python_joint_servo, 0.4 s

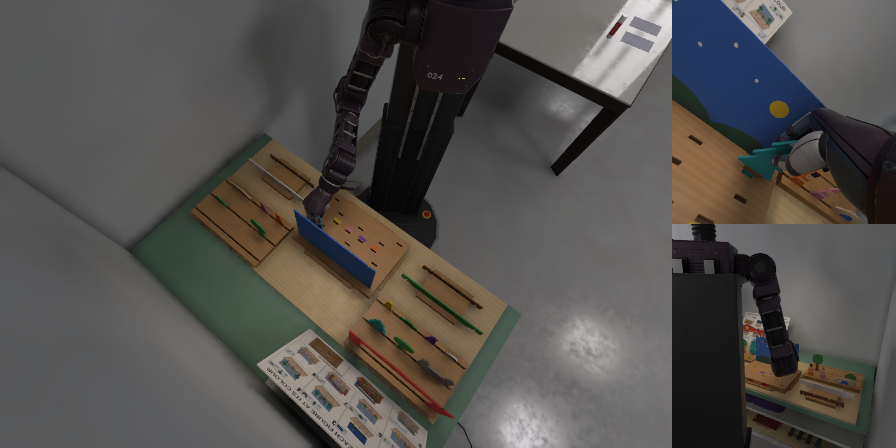R joints -16 14 3 114 -15 -62 42, 388 -293 984, 13 -9 -99, 82 -54 16, 0, tips 13 32 104, 21 44 106, 6 44 105, -9 36 47, -18 36 43. Torso joints 917. Base. Camera 843 -165 1953, -42 -6 -90, -15 99 0
arm.servo_j([-0.271, 0.250, 0.054, 1.995, -0.256, -1.091, 0.726])
arm.gripper.move(0.000)
arm.move_thumb(0.013, 0.032, 0.104)
arm.move_index(0.021, 0.044, 0.106)
arm.move_middle(0.006, 0.044, 0.105)
arm.move_ring(-0.009, 0.036, 0.047)
arm.move_little(-0.018, 0.036, 0.043)
torso.move(0.917)
base.move(0.000, 0.000, 0.000)

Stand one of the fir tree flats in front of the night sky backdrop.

arm.servo_j([-0.303, 0.228, 0.058, 1.963, -0.332, -0.967, 0.767])
arm.move_thumb(0.015, 0.045, 0.099)
arm.move_index(0.019, 0.038, 0.104)
arm.move_middle(0.005, 0.038, 0.103)
arm.move_ring(-0.009, 0.035, 0.047)
